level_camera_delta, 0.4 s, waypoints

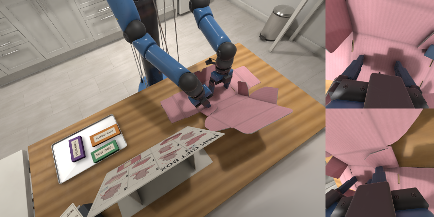R 183 659 381, 51 86 4, -78 48 -40, 0. L 259 675 483, 8 98 -16, -90 0 -45, 89. Base. Camera 692, -6 87 48, 100 6 0

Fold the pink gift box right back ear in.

R454469492477505493500 L500509501500500500501 B500500500
